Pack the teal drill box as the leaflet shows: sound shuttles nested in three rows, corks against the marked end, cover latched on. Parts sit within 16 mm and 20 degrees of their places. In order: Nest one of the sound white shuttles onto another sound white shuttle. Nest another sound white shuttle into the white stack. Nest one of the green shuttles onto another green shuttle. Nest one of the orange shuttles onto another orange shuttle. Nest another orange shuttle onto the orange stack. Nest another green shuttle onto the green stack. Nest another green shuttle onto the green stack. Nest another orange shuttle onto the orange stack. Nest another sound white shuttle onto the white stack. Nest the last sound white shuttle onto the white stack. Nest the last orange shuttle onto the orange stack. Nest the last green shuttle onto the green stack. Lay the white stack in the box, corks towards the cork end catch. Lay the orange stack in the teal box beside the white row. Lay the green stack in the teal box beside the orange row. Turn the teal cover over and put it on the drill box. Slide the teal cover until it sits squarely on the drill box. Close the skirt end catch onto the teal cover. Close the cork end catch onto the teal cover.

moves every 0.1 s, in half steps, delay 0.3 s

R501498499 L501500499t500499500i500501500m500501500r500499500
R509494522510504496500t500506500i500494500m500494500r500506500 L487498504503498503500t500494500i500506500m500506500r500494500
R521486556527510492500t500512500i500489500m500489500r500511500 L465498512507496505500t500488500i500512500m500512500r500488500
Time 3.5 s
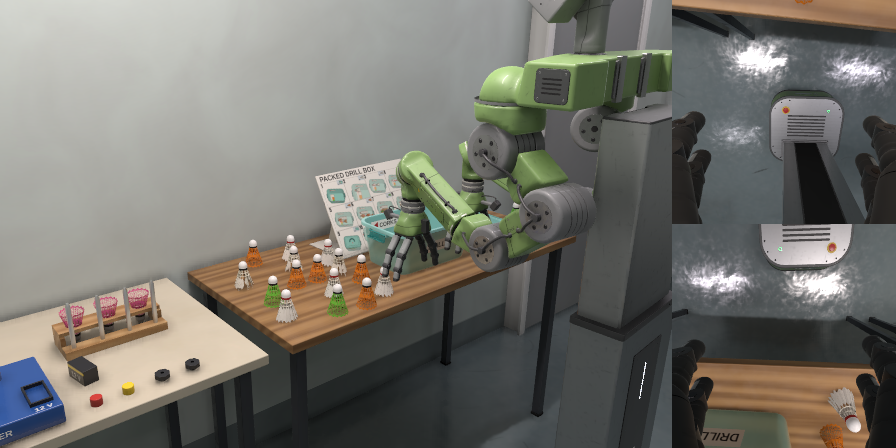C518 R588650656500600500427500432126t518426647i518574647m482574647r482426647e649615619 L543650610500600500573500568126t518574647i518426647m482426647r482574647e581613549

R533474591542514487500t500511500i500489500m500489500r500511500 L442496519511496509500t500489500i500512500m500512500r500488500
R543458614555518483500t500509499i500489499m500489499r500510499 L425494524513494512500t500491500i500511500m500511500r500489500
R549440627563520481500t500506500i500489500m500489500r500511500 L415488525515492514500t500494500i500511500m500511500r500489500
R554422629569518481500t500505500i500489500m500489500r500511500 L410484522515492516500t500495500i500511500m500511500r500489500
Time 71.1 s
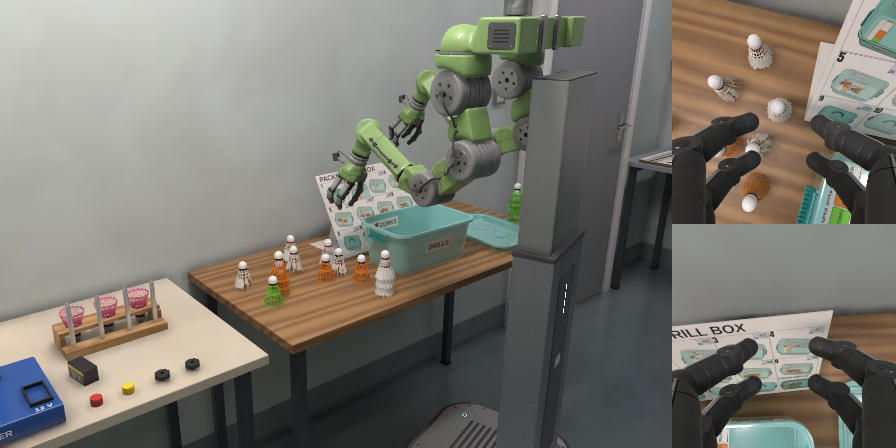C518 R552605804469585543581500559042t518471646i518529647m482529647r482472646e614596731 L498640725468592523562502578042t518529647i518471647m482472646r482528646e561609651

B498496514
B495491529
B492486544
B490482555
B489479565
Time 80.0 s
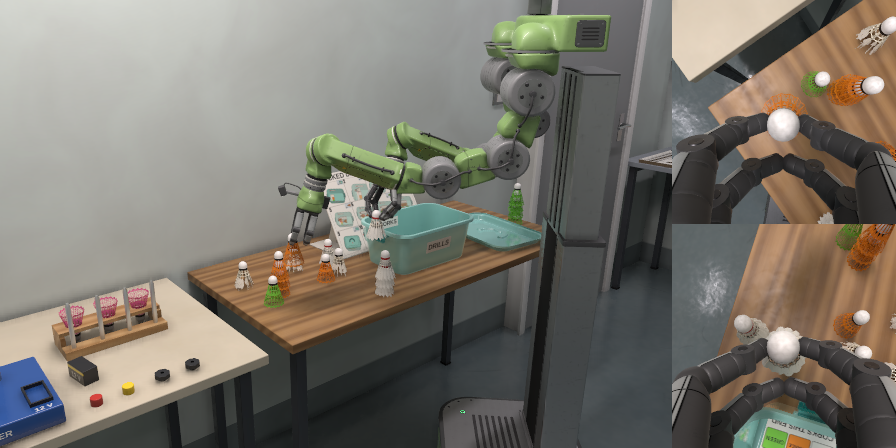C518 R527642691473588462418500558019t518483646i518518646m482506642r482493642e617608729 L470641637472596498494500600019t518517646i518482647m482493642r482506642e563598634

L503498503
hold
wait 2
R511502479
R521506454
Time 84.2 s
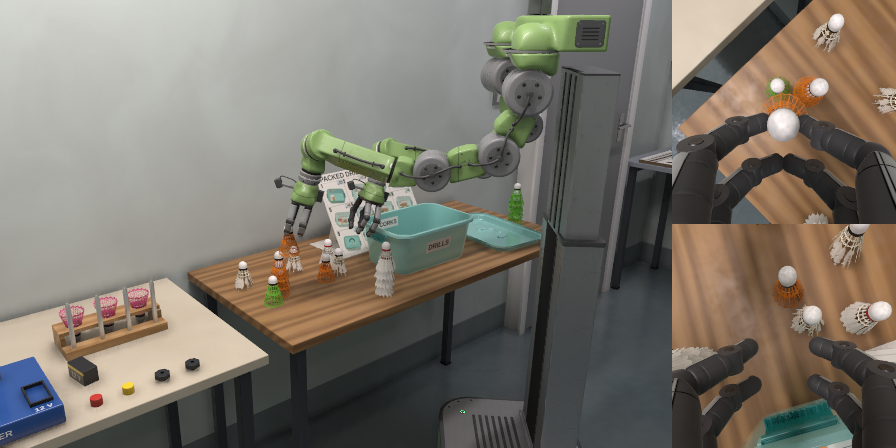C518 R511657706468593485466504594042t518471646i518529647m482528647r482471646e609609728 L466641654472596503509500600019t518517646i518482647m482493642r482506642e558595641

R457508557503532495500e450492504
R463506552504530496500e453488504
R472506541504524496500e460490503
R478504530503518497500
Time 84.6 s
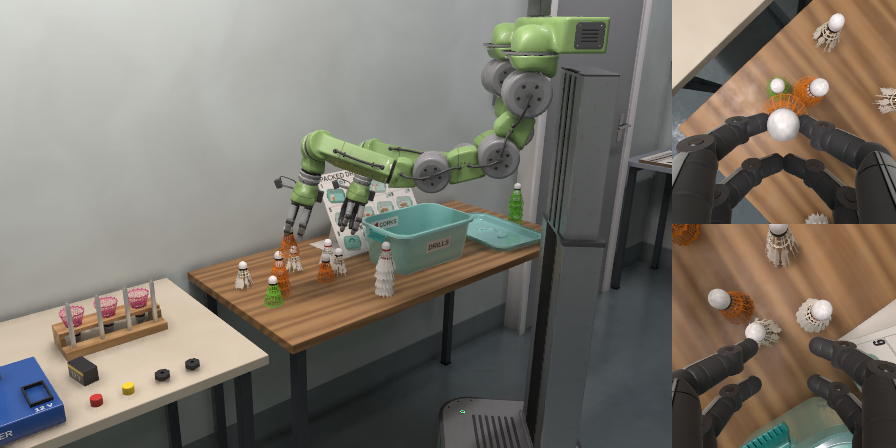C518 R501660720470595495492502600042t518471646i518529647m482528647r482471646e598608728 L466641654472596503509500600019t518517646i518482647m482493642r482506642e558596641

R489502515501510499500
hold
R503498500
R503496500
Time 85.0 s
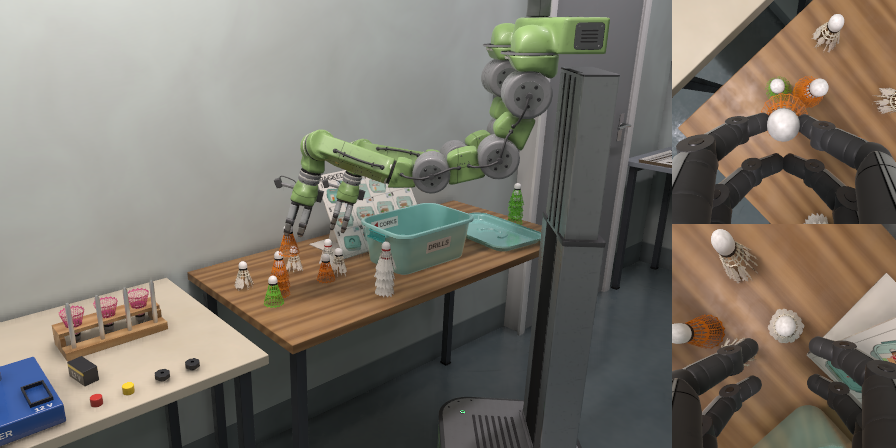C518 R495662728473596502508500600042t518471646i518529647m482528647r482471646e590606729 L466641654472596503509500600019t518517646i518482647m482493642r482506642e558596641

R501500501 L500498503
R497516500 L490502519
R493536501 L478506538t500489496i500519492
R490552501 L467510553
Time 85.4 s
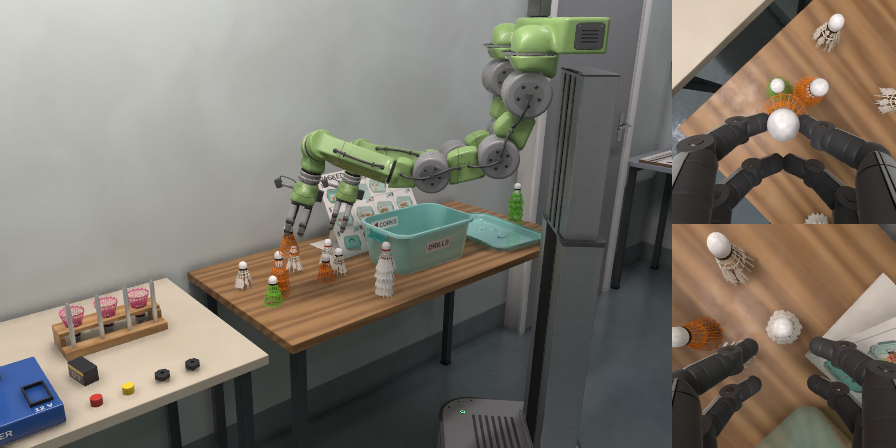C518 R495662729473596502509500600042t518471646i518529647m482528647r482471646e589605729 L466641654473596503509500600019t518517646i518482647m482493642r482506642e558596641

R490558501 L464518559
R493552501 L475538547
R496542501 L487558528
R500530500 L499562511
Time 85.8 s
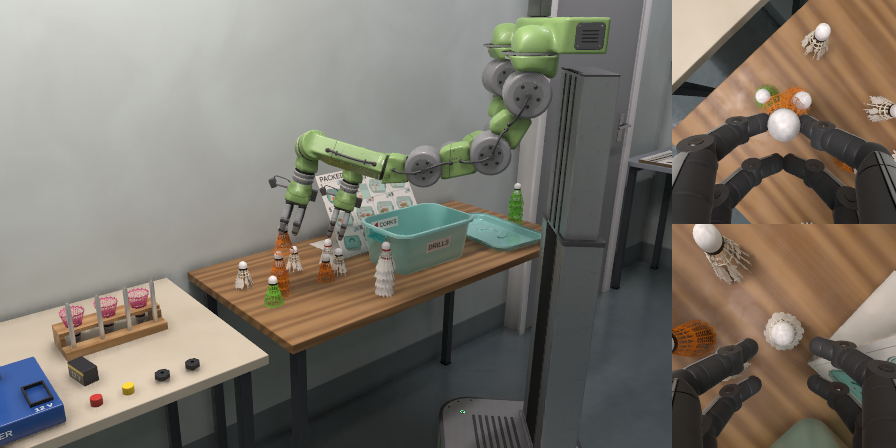C518 R493670729473596502509500600042t518471646i518529647m482528647r482471646e588607729 L460643662473596502509500600019t518517647i518482646m482493642r482506642e553593644

R500518497 L504552502
R501510499 L506538497
L503526497
hold
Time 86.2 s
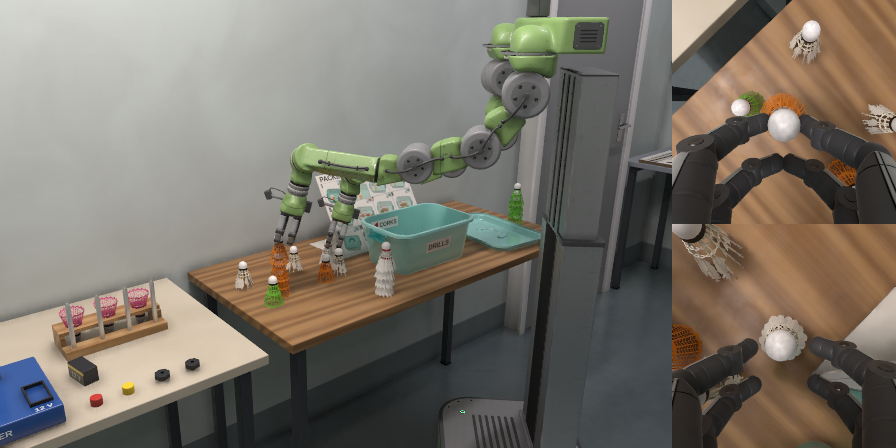C518 R492679729473596502509500600042t518471646i518529647m482528647r482471646e586608729 L457655668473596502509500600019t518517647i518482646m482493642r482506642e549591648

L503504500
hold
Rt500502500i500497500m500497500r500502500 Lt500491497i500514495m500503499r500497499
Rt500508500i500491500m500491500r500508500 Lt500497499i500505499m500501500r500499500
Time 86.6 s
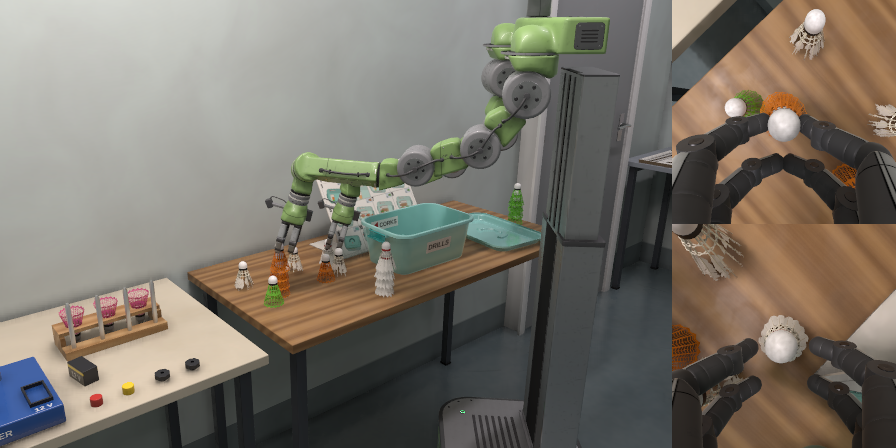C518 R491680729473596502509500600042t518471646i518529647m482528647r482471646e585609729 L457660668473596503509500600019t518517647i518482646m482493642r482506642e549593648

Rt500512500i500488500m500488500r500512500 Lt500501500i500499500m500499500r500501500
Rt500512500i500488500m500489500r500512500 Lt500501500i500499500m500499500r500501500
Rt500502499i500495499m500495499r500504499 Lt500502500i500498500m500498500r500502500
Rt500505498i500490496m500492497r500507497 Lt500502500i500498500m500497500r500503500
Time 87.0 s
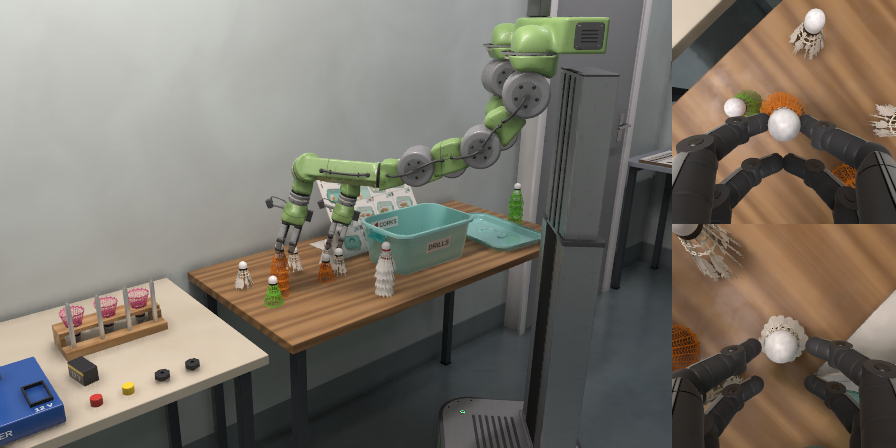C518 R491679729473596502509500600032t518476646i518524647m482524647r482475646e586609729 L457660668473596503509500600020t518518647i518481647m482493643r482506643e550593648

Rt500509496i500484493m500487494r500512495 Lt500506500i500495500m500492501r500509501
Rt500511496m500487495r500512495 Lt500509500i500490500m500484503r500517503
Rt500513495i500484494m500490496r500510496 Li500493500m500484503r500516503
Rr500505498 Lm500488503r500512503
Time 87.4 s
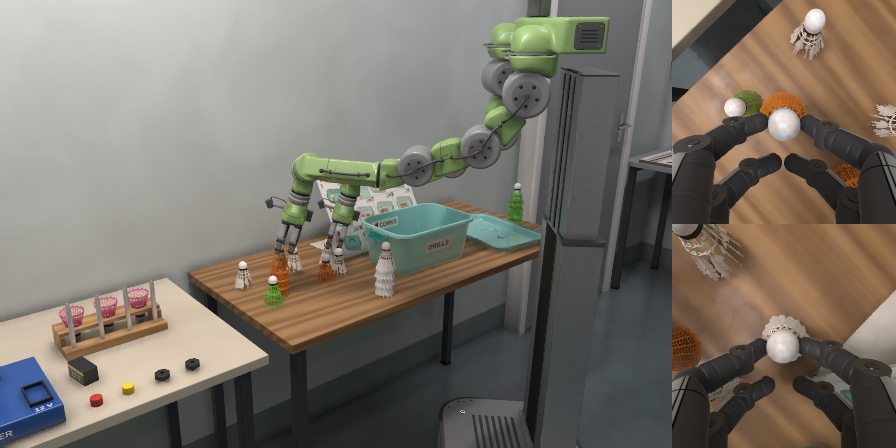C518 R491680729473596502509500600021t518481646i518518646m482513645r482485645e586609729 L457660668473596503509500600025t518520647i518479647m482490643r482509643e550593648

Rt500512496 Lm500493501r500507501
hold
R501494499 L503494500m500498500
R503480500 L504480499
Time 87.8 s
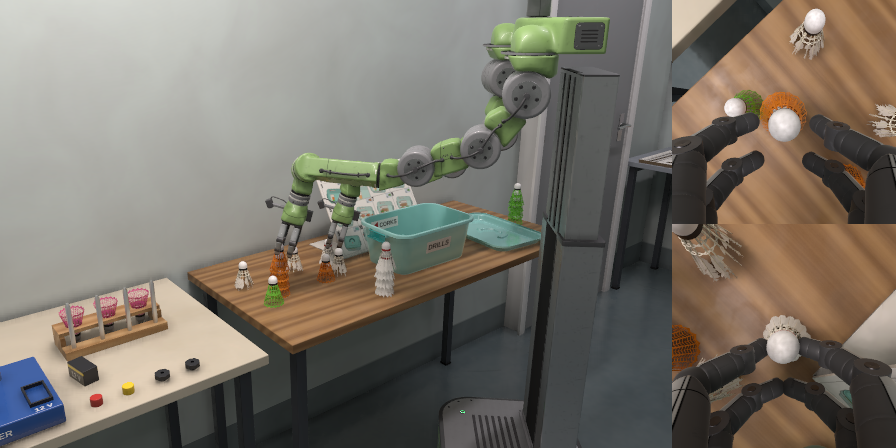C518 R491680729473596502509500600020t518482646i518518646m482505642r482493642e585609729 L457660668473596503509500600041t518529647i518471647m482474646r482526646e550593648

R506462500 L510466499
R513444502500490500500 L524456506500500503500
R521428503500478500500 L542458517500500506500
R531412505500470500500 L565476533501498510500
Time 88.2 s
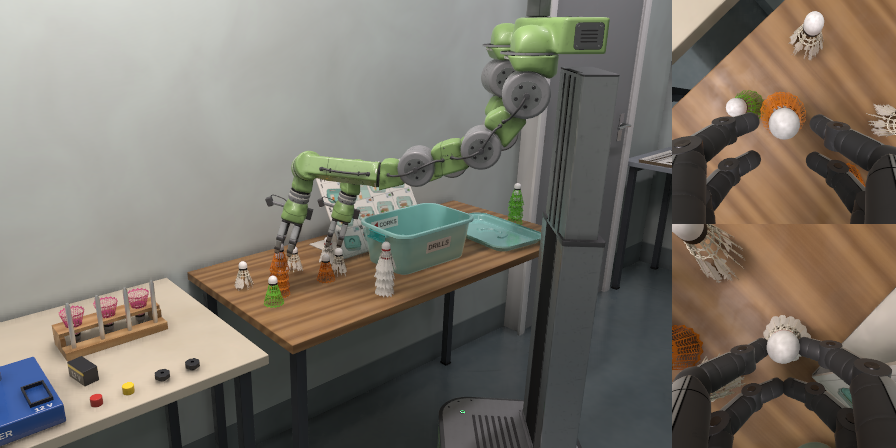C518 R491677729473596502509500600020t518482646i518518646m482505642r482493642e586608729 L457657668472596503509500600042t518529647i518471647m482472646r482528646e550593648

R539402508500464500500 L585496547502498514500
R549400510500462500500e511486506 L593510553501498516500e596552505
R555402510501462499500 L593510553501498516500
R559406512501462499500 L584510549501498516500
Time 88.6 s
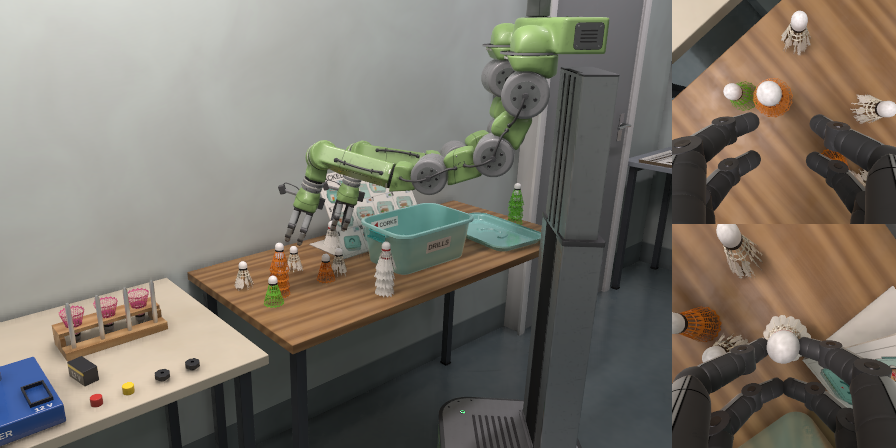C518 R496661729472596498493500600020t518482646i518518646m482505642r482493642e590606730 L467651673467594503508500600042t518529647i518471647m482472646r482528646e559599648

R560412511500462497500 L571510541501498513500
R557418510500464497500 L558508532501498510500
R552430510500468497500 L545506524501500507500
R542444508500474497500 L526502514
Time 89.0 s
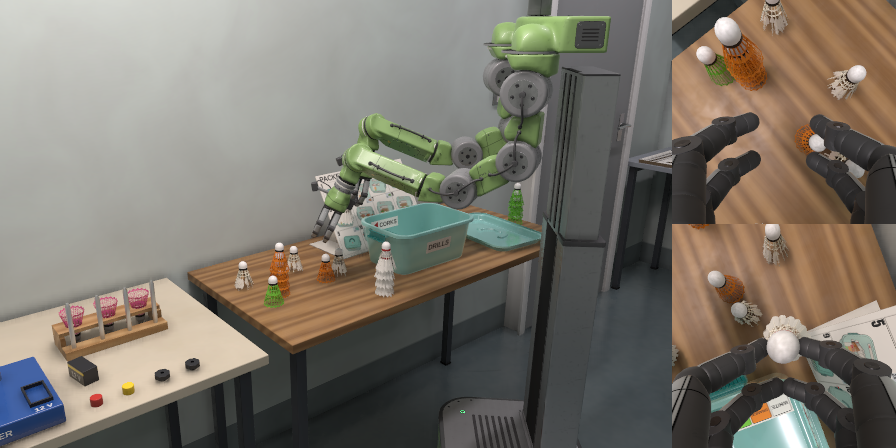C518 R508641732473596491466499594020t518482646i518518646m482505642r482493642e598603732 L485653683456590503507500600042t518529647i518471647m482472646r482528646e579609648

R534456505500480497500 L510500505
R518476502
R508492500499496499500
hold
